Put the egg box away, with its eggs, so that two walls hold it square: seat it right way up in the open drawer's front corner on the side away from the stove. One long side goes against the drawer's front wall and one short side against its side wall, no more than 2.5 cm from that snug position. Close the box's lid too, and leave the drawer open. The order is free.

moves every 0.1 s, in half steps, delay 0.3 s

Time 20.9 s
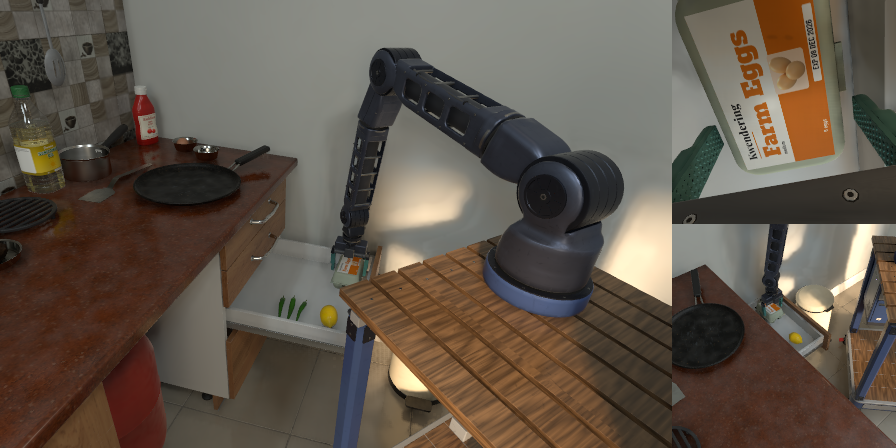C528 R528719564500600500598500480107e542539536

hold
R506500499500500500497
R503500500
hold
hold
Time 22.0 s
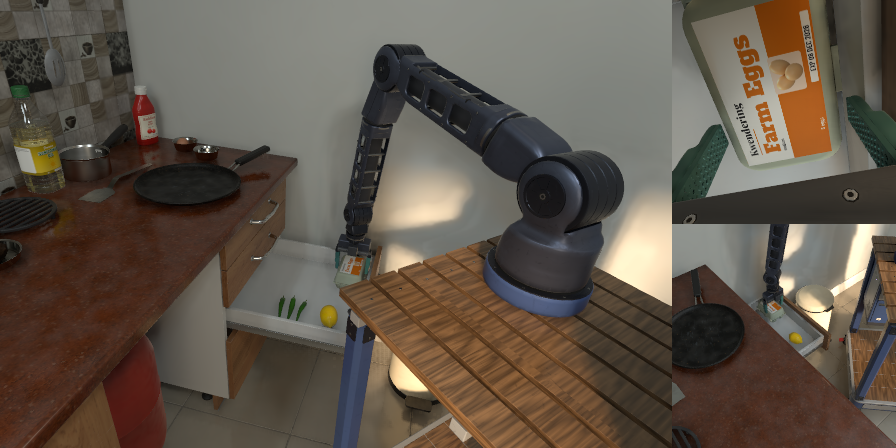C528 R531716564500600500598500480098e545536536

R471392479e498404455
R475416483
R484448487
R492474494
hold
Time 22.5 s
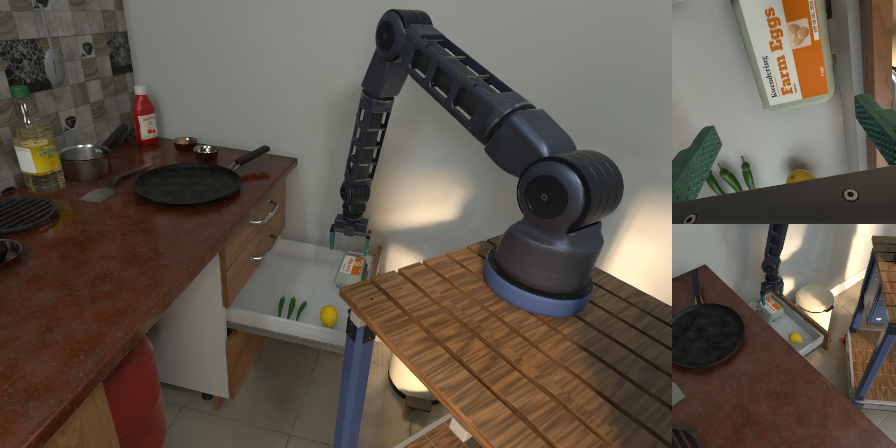C528 R525694561500600501598500480110e543515528

hold
hold
hold
hold
hold
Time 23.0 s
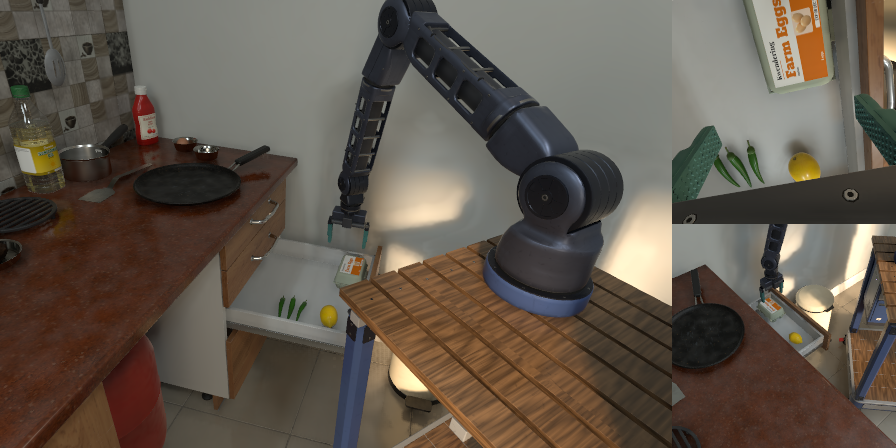C528 R524687559500600500598500480110e544510525

hold
hold
hold
hold
hold
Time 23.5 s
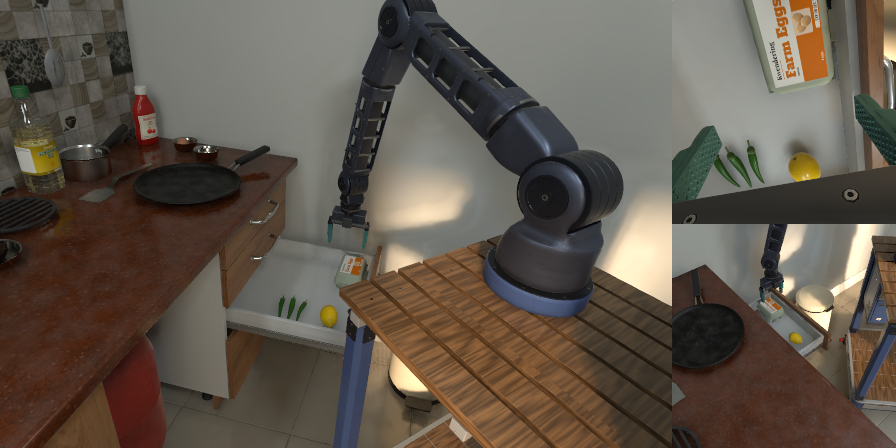C528 R524687559500600500598500480110e544510525

hold
hold
hold
hold
hold
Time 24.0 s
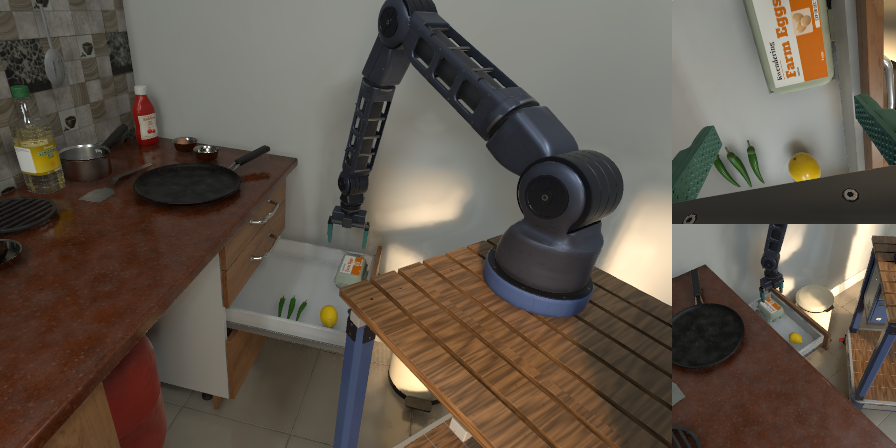C528 R524687559500600500598500480110e544510525

done
